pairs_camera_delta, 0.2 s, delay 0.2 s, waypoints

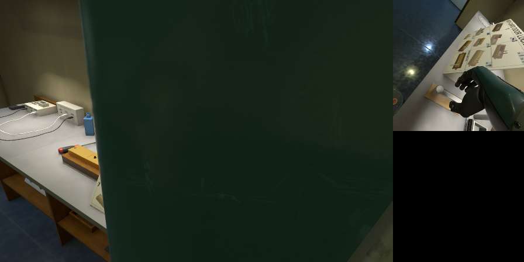R 48 336 574, -11 90 43, -88 -28 38, 36, tips 15 22 124, 21 72 125, 4 73 125, -12 73 122, -28 75 109. Base. Camera 637, 11 -90 -42

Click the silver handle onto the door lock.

position x=-11 y=+27 z=+10 rotation rx=-0.4 ry=+0.7 rz=+0.0 grip=-1 thumb thumb_x=+0 thumb_y=+0 thumb_z=+1 index index_x=+0 index_y=+0 index_z=+0 middle middle_x=+0 middle_y=-1 middle_z=+0 ring ring_x=+0 ring_y=+0 ring_z=+0 little little_x=+0 little_y=+0 little_z=+0 | base forward=+0 left=+0 turn_left=+0.0
